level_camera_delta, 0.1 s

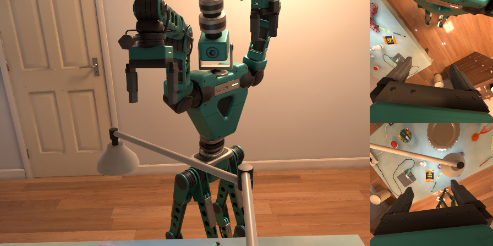R -91 264 844, -3 98 -19, -94 4 35, 94. L 266 196 1298, 0 100 0, 72 0 69, 94. Camera 1633, -2 37 93, 100 5 0

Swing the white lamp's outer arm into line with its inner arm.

R491513469497458510472 L500500500
